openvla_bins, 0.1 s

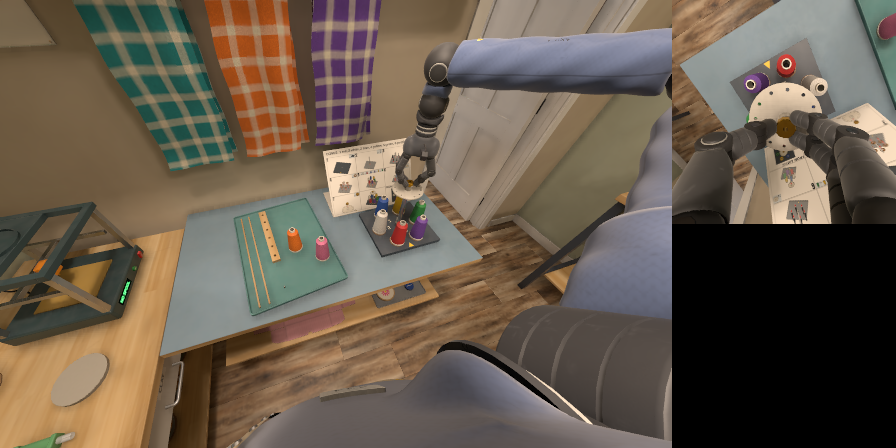R 275 -158 821, 0 69 73, -97 -16 16, 15, tips 0 -20 176, 15 17 177, -15 18 177. Base. Camera 760, 0 -68 -73

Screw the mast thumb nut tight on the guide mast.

128 128 127 128 152 154 1 128 128 128 128 128 128 128 128 128 128 128 128
